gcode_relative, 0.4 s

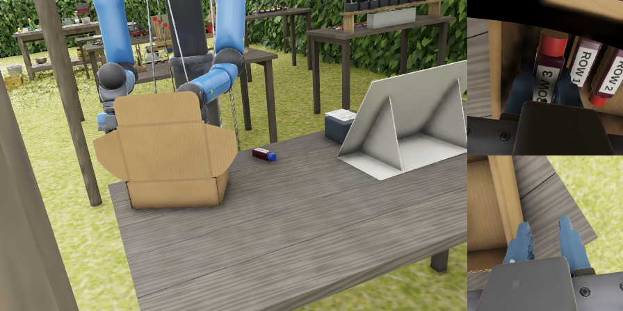R 491 -124 116, 31 1 -95, 2 -100 0, 31. L 526 122 52, 0 6 -100, -3 -100 -6, 26. Base. Camera 1539 328 536, -91 -11 -39, -8 99 -11

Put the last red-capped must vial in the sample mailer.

T2 G91 G1 X-0.2 Y-0.2 Z-26.1 A0.1 B-0.3 C-0.5 S40.9
